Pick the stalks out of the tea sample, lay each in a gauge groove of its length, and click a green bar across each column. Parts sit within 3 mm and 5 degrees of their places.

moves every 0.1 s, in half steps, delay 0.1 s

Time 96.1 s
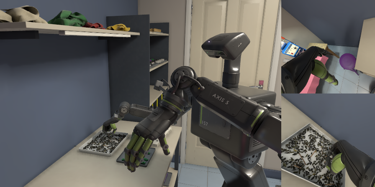C514 R451654576500600499404500529000t517539606i519553608m506544566r490541559l479540553e549621568 L503577379501600500588499548096t515512623i521394624m504394625r487393622l472396602e580555341

R603500539500508500500
R603500539500506498500
R603498539500506498500
R603498539500508498500
R603498539500508500500
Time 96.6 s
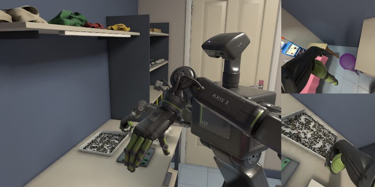C514 R479654587500600500406500535000t517539606i519553608m506544566r490541559l479540553e574623565 L503577379501600500588499548096t515512623i521394624m504394625r487393622l472396602e580555341

R603500537500506500500
R603500537500506498500
R601498539500508498500
R601498539500508500500
R601502537500506500500
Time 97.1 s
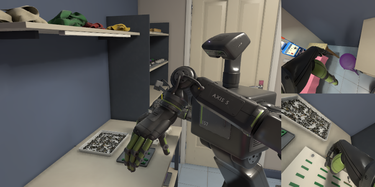C514 R506654598500600500409500542000t517539606i519553608m506544566r490541559l479540553e596620558 L503577379501600500588499548096t515512623i521394624m504394625r487393622l472396602e580555341

R595510535500506500500
R585520532500506500500e535502461
R557530520e509524462
R528534507500502498500e495526472
R508522502
